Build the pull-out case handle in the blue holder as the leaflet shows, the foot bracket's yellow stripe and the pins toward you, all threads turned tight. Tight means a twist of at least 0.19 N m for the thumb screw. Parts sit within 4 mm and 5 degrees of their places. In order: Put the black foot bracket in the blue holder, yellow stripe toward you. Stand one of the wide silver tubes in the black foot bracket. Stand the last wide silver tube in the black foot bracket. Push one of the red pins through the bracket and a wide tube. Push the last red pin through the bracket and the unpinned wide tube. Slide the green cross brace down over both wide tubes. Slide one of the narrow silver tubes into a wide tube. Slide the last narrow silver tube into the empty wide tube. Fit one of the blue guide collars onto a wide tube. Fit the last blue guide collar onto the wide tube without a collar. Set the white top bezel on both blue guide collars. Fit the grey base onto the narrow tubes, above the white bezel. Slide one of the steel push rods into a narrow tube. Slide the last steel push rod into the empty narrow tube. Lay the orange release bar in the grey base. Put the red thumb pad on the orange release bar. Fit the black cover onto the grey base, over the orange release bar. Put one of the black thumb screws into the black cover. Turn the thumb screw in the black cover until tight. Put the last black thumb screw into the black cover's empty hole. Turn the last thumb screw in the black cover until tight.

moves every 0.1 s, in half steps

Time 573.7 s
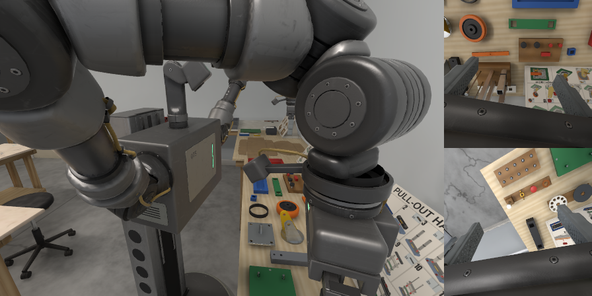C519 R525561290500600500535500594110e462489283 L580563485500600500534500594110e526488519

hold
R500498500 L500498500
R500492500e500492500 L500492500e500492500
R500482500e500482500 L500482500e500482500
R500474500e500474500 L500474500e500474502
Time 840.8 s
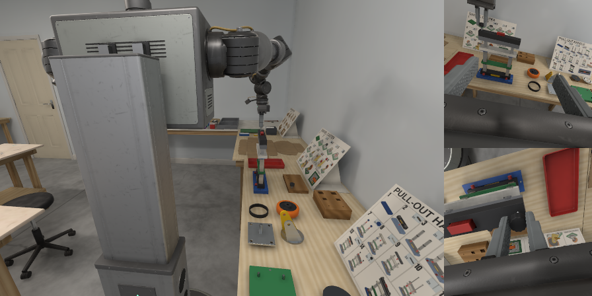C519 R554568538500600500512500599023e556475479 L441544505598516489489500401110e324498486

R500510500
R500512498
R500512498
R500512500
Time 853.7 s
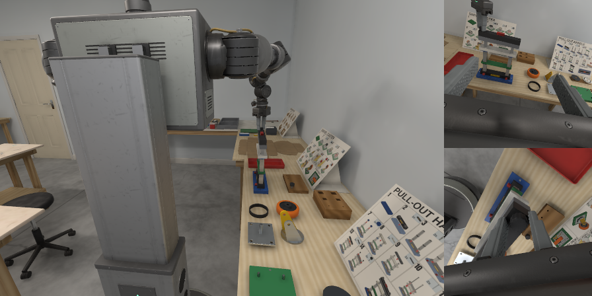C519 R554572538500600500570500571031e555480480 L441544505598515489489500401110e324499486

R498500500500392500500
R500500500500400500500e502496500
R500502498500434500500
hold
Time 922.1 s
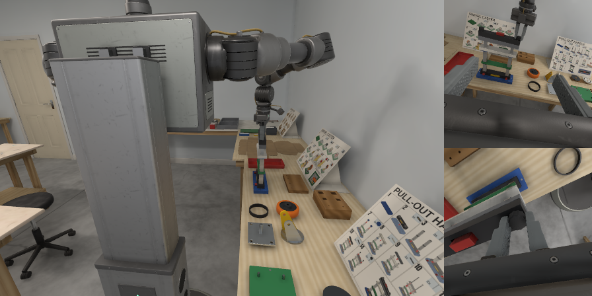C519 R547573490500600501461501408023e587478451 L441544505598515489489500401110e323499486

R502500500500536500500
R500500500500536500500
R500500500500538500500
R500500500500538500500
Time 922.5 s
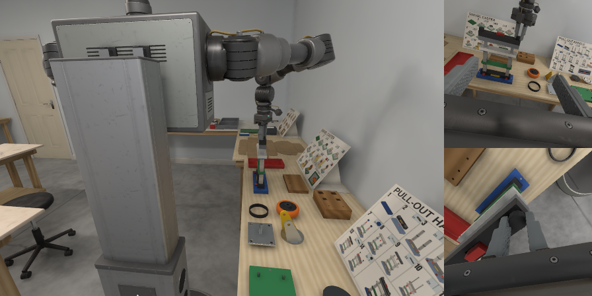C519 R548573490500600501437501422023e587479451 L441544505598516489489500401110e323499486

R500500500500536500500e500496500
R500500498498536500500
R500500500498538500500
R500500500500538500500
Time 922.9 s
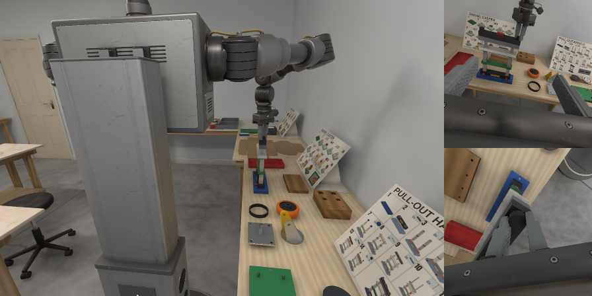C519 R548573490501600500418500442023e587479451 L441544505598515489489500401110e323500486

R500500500500536502500
R500500500500536502500
R500500500500538500500
R500500498500538500500
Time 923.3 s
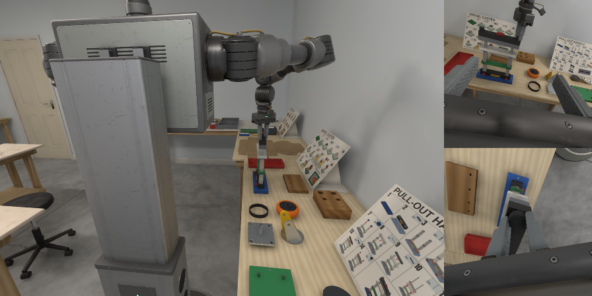C519 R548573490500600500406500467023e587480451 L441544505598516489489500401110e323499486

R500500500500536500500
R502500500500536500500
R500500500500538500500e500496500
R500498498500538500500
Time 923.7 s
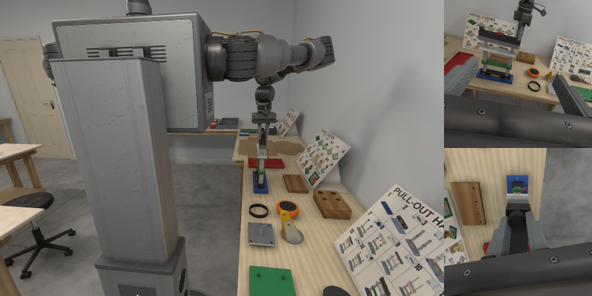C519 R548573490500600500401500490023e587480451 L441544505598515489489500401110e323500486

R500498498500536500500
R500500500500536500500
R500500500500534500500
R500498498500522500500
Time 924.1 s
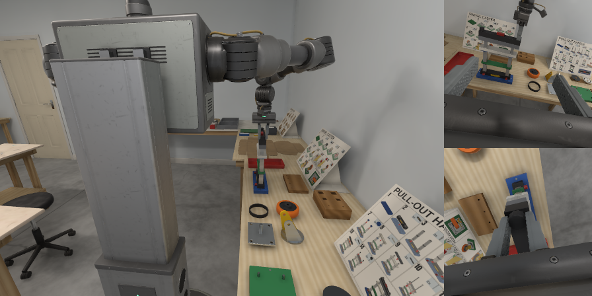C519 R548573490500600500402500520023e587480451 L441544505598516489489500401110e323500486

hold
hold
hold
R500500496500500500511
R500500494500494500500
